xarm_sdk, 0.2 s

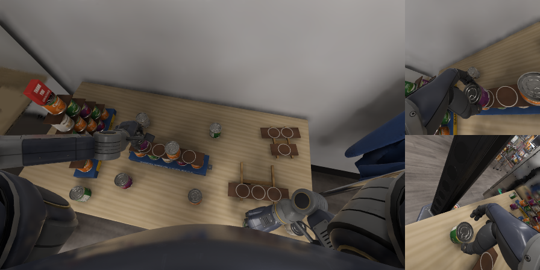R 94 -187 88, 0 0 -100, -38 93 0, 69, tips 15 5 125, 24 88 125, 6 88 125, -10 40 66, -21 39 59. L 401 251 168, 0 0 -100, -99 -14 0, 49, tips 15 -14 124, 24 -79 125, 5 -79 125, -10 -43 56, -22 -42 51. Base. Head 0 63. Camera 95 0 812, 45 0 -89, 0 -100 0
right.set_servo_cartesian([94.2, -187.2, 88.5, 179.9, 0.0, -157.9])
right.set_gripper_position(607)
right.move_thumb(15.2, 4.6, 124.5)
right.move_index(23.7, 88.3, 125.5)
right.move_middle(6.4, 88.2, 125.4)
right.move_ring(-10.1, 40.1, 65.8)
right.move_little(-21.5, 39.3, 59.1)
left.set_servo_cartesian([401.3, 250.9, 167.8, 180.0, -0.2, -82.1])
left.set_gripper_position(438)
left.move_thumb(14.7, -14.5, 124.3)
left.move_index(23.7, -78.6, 125.3)
left.move_middle(5.4, -79.3, 125.2)
left.move_ring(-10.1, -43.4, 55.6)
left.move_little(-22.1, -42.3, 50.5)
base.move(0.0, 0.0, 0.0)
head.move(-0.1, 63.0)

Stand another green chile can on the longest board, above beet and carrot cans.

right.set_servo_cartesian([94.1, -186.9, 84.4, 179.9, 0.0, -157.9])
right.move_thumb(15.2, 3.9, 124.5)
right.move_index(23.6, 89.1, 125.5)
right.move_middle(6.4, 88.3, 125.5)
right.move_ring(-10.1, 40.2, 66.0)
right.move_little(-20.8, 39.4, 58.6)
left.set_servo_cartesian([400.7, 250.1, 165.2, 179.9, -0.2, -82.2])
left.set_gripper_position(305)
left.move_thumb(17.3, -49.7, 114.8)
left.move_index(22.0, -60.5, 121.6)
left.move_middle(6.0, -61.4, 120.1)
left.move_ring(-10.3, -43.6, 55.4)
left.move_little(-21.5, -41.8, 51.0)
